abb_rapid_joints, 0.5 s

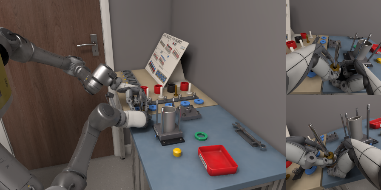R joints 31 25 -59 109 -10 -59 124, 619 50 16, 31 75 -59, 93 -38 0, 27, tips 14 20 134, 17 78 135, 7 48 68, -11 47 60. L joints 43 47 -63 122 14 -64 116, 621 59 51, 17 -59 -79, -96 -27 -1, 20, tips 14 -25 134, 16 -74 135, 7 -48 67, -11 -47 60. Torso joints 652. Base. Camera 444 -741 500, 21 89 -42, 97 -24 -2
T_ROB_R: MoveAbsJ [30.8,25.0,-59.2,109.3,-10.1,-58.8,124.2], vmax, fine, tool0;
T_ROB_R: g_MoveTo 26.6;
T_ROB_R: Set_thumb [13.6,20.3,133.7];
T_ROB_R: Set_index [16.8,77.8,135.3];
T_ROB_R: Set_middle [6.7,48.4,67.9];
T_ROB_R: Set_ring [-10.6,46.7,60.4];
T_ROB_L: MoveAbsJ [42.8,46.8,-63.0,122.1,14.1,-64.3,115.6], vmax, fine, tool0;
T_ROB_L: g_MoveTo 20.4;
T_ROB_L: Set_thumb [14.3,-24.8,134.3];
T_ROB_L: Set_index [16.3,-74.4,135.4];
T_ROB_L: Set_middle [6.9,-48.3,67.5];
T_ROB_L: Set_ring [-10.7,-47.0,60.2];
Set_torso [652.0];
Set_base [0.0,0.0,0.0];

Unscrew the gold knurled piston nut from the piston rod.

T_ROB_R: MoveAbsJ [30.8,25.0,-59.3,109.2,-10.2,-58.8,124.2], vmax, fine, tool0;
T_ROB_R: g_MoveTo 11.8;
T_ROB_R: Set_thumb [19.5,45.4,128.3];
T_ROB_R: Set_index [19.4,52.0,128.2];
T_ROB_R: Set_middle [6.6,48.2,67.8];
T_ROB_R: Set_ring [-10.6,46.0,60.7];
T_ROB_L: MoveAbsJ [60.8,57.8,-78.2,113.0,54.4,-25.5,75.5], vmax, fine, tool0;
T_ROB_L: g_MoveTo 25.8;
T_ROB_L: Set_thumb [13.7,-21.6,133.7];
T_ROB_L: Set_index [16.3,-79.6,135.4];
T_ROB_L: Set_middle [6.9,-46.8,79.6];
T_ROB_L: Set_ring [-10.7,-44.9,69.8];
